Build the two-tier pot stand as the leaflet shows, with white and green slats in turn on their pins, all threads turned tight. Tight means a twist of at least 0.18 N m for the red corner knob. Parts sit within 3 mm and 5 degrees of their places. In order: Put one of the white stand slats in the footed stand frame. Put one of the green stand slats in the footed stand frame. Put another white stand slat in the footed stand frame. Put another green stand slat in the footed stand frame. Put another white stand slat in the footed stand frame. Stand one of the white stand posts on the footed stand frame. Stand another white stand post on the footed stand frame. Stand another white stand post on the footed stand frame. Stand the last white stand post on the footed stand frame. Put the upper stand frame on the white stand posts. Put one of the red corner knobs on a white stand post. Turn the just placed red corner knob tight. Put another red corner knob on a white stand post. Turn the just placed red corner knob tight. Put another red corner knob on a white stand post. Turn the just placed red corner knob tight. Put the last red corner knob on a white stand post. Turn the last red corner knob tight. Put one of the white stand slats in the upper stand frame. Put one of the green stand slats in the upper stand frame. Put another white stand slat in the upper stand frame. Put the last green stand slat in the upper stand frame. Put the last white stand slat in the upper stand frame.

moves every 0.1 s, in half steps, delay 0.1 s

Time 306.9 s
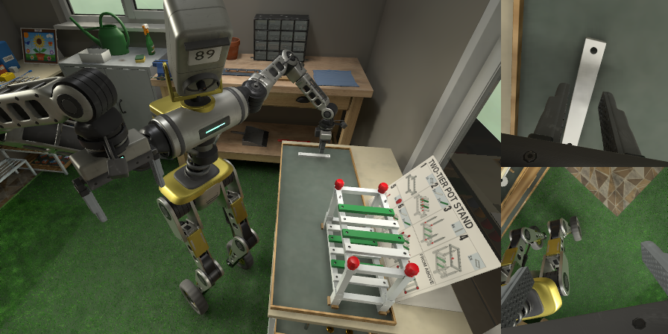C541 R443594334500600500431500427110e376558351 L586698508500600500486500401031e535597531

L500546500
L500538500
L500522500
hold
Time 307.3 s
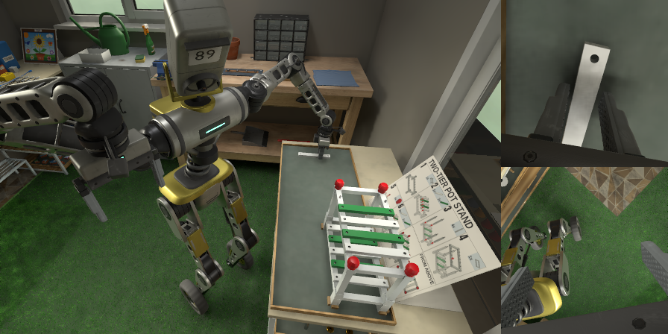C541 R443594334500600500431500427110e376558351 L586707508499600500486500401031e540600528

hold
L500500500
L500500500500500500469
hold
hold
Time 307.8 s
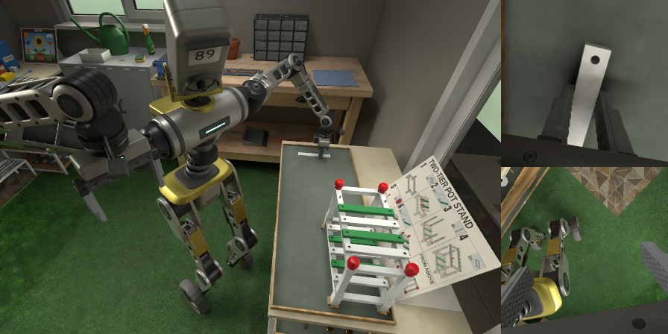C541 R443594334500600500431500427110e376558351 L586707508500600500486500401021e541600528

hold
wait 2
L500482498e487502509
L500460494500496500500
L498440470500482500500
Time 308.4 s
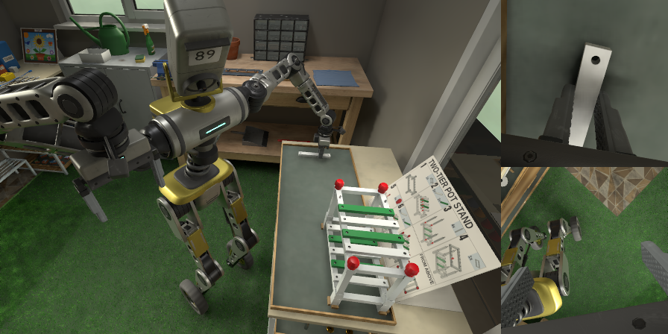C541 R443594334500600500431500427110e376559351 L586705508500600500486500401021e540600529

L497426444500466500500
L497420422500450500500
L496420410500438500500
L496420404500428502500
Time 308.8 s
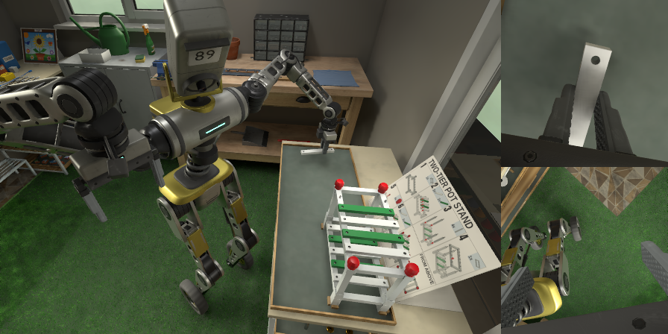C541 R443594334500600500431500427110e376558351 L586689495500600500515500401021e535597531

L496422400500422502500
L496426398500416500500e535522482
L496428398500412500500
L496430400498408500500
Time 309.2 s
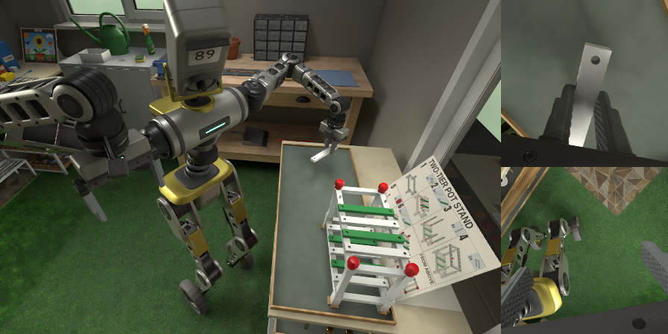C541 R443594334500600500431500427110e376558351 L585672473500600500568500427021e540599529

L494434400498408500500
L494436400500408502500
L496436400500406502500
L496438398500406500500
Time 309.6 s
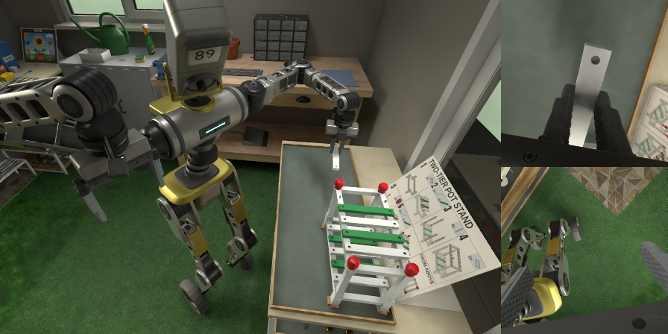C541 R443594334500600500431500427110e376558351 L583657452500600500599500486021e552603520

L496440396500408500500
L495444392498408500500
Re500500502 L495446390498408500500e554492396
L495450386500412500500
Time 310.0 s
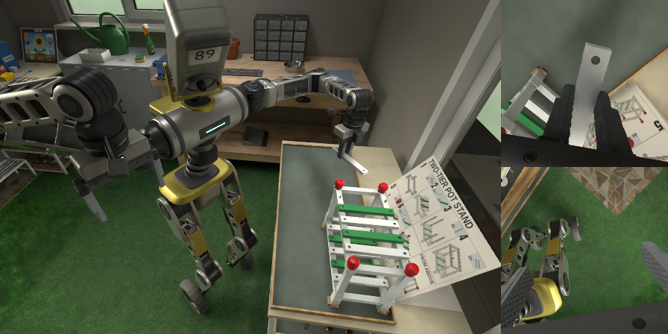C541 R443594334500600500431500427110e376558351 L582644429500600500585500552021e566605501

L495456384500418500500
L495468380500424498500
L495484380498430498500e513474389
L493520390498442498500e504482408
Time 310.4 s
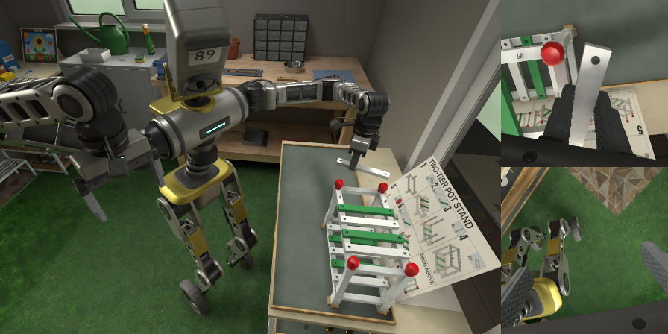C541 R443594334500600500431500427110e376558351 L581636404500600501541500591021e574602475

L496550408498454498500e499506426
L499564444498472500500e499520452
L501558478498488500500e499518488
L502534496e502514500
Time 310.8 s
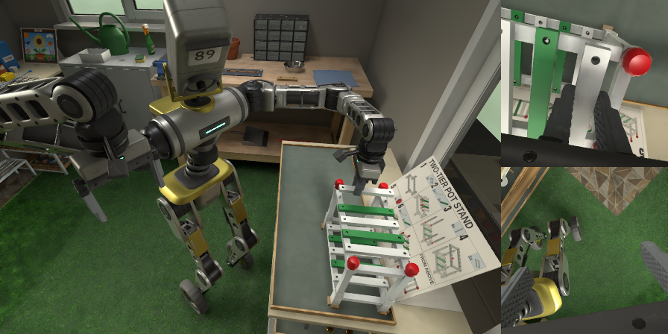C541 R443594334500600500431500427110e376558351 L580646387500600500514500599021e575602458

hold
L500502500500500500500
hold
hold
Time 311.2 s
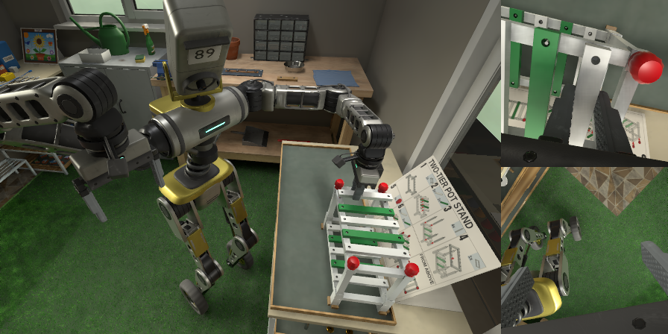C541 R443594334500600500431500427110e375558351 L580649387500600500513500599021e575603458

hold
L498506502
L498516502500500502500
L500520502
L500518500
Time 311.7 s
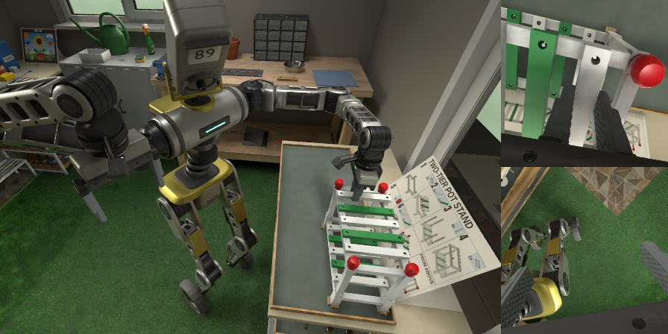C541 R443594334500600500431500427110e375558351 L580651387499600500513500599021e575604459

L500512500
hold
hold
hold
L500502500500500502510
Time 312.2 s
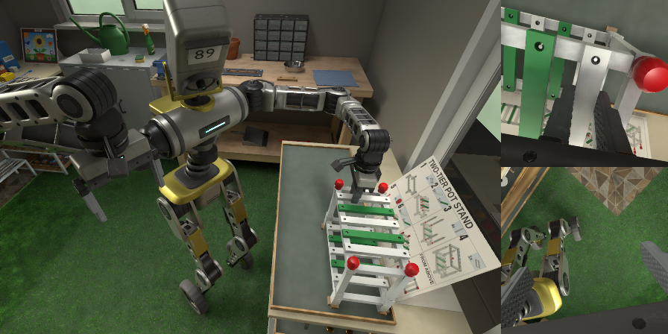C541 R443594334500600500431500427110e375558351 L580653387500600500513500599021e575605459

hold
hold
hold
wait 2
L500482500
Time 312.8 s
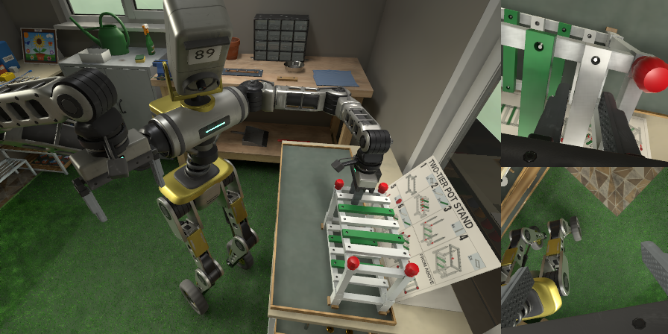C541 R443594334500600500431500427110e375558351 L580653387499600500513500599031e575605459

L498462502
L487442513
L474430526500498500540
L458424541498500500540
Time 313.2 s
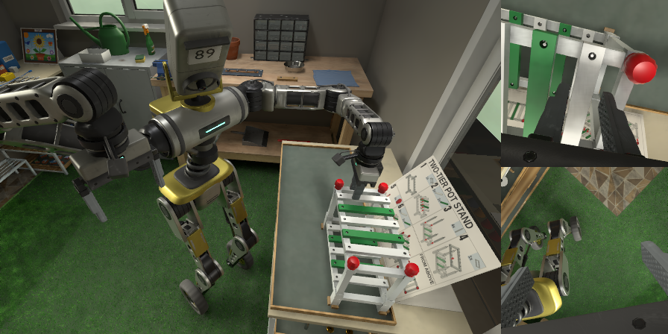C541 R443594334500600500431500427110e375558351 L579646388499600500513500599031e575603460

L449430549500500500538e498466540
L455448545e496462538
L468466530e496468528
L485484515
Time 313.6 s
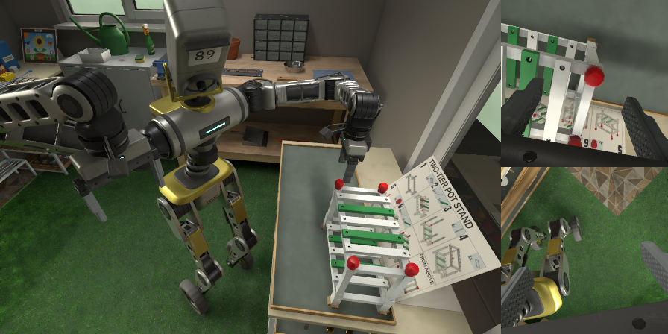C541 R443594334500600500431500427110e376558351 L569631398500600499512501599080e574596467

hold
L500500500
L500500500
hold
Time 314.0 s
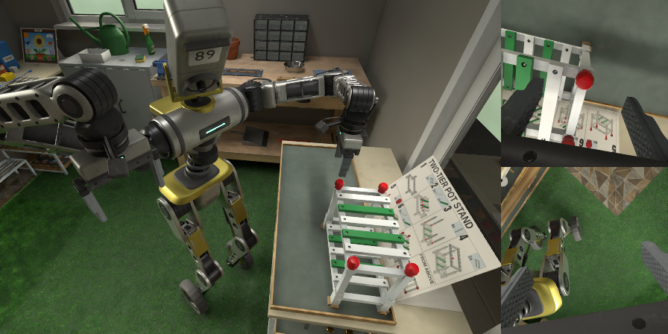C541 R443594334500600500431500427110e376558351 L568629399499600499512501599080e574594469

hold
hold
hold
hold
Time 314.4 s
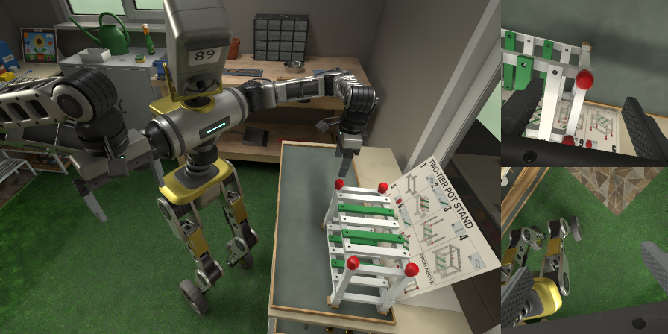C541 R443594334500600500431500427110e376558351 L567629399499600500512501599080e574594469

hold
hold
hold
hold
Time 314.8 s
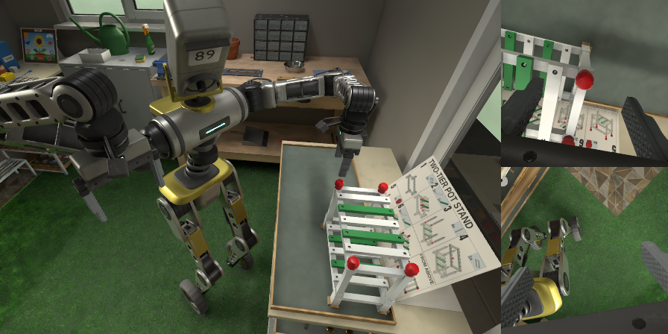C541 R443594334500600500431500427110e376558351 L567629399499600500512501599080e574594469

done
